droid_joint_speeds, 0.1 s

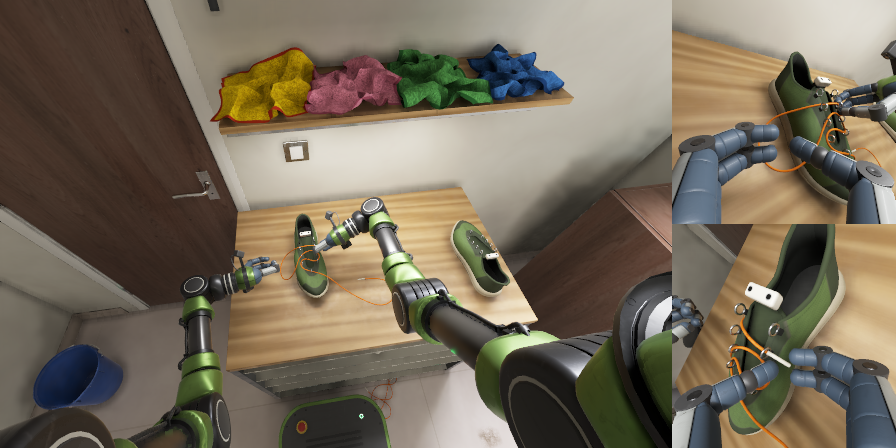R joints -1 28 52 66 -100 46, 616 -31 967, 16 58 -80, 59 -71 -39, 10, tips 0 -14 130, 12 13 131, -12 13 131. L joints 14 4 76 84 -89 29, 581 128 980, 65 -58 -49, -41 -81 41, 10, tips 0 14 130, 12 -13 130, -12 -13 131. Torso joints 790. Base. Camera 108 -10 1787, 59 -9 -80, -15 -99 0

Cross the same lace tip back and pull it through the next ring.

[0.00, 0.00, 0.00, 0.00, 0.00, 0.00, 0.99, 0.000, 0.025, 0.000, 0.000, -0.026, 0.000, 0.000, -0.025, 0.000, 0.00, 0.00, 0.01, 0.00, 0.00, 0.01, 0.92, 0.000, 0.000, 0.000, 0.000, 0.000, 0.000, 0.000, 0.000, 0.000, 0.000, 0.000, 0.000, 0.00]
